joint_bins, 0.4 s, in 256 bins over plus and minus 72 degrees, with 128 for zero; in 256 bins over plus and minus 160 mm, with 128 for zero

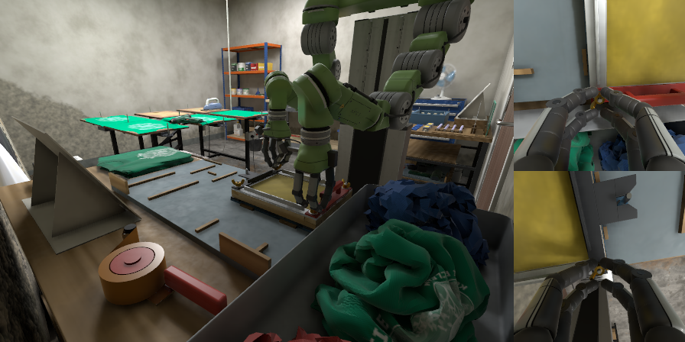R joints -7 -46 86 66 130 135 -124, 399 -159 91, 0 0 -100, -15 -99 0, 2, tips 18 -10 146, 18 9 147, -18 9 147, -18 -9 146. L joints -11 40 1 67 119 150 127, 592 92 91, -11 0 -99, -99 5 11, 2, tips 18 9 147, 18 -9 147, -18 -9 146, -18 9 147. Torso joints 749. Base. Camera 1073 334 356, -71 -62 -33, -65 76 -1

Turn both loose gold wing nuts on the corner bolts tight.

128 136 114 140 120 139 200 8 128 128 128 128 128 128 128 128 128 128 128 128 128 124 137 122 130 126 51 6 128 128 128 128 128 128 128 128 128 128 128 128 128 128 128 128
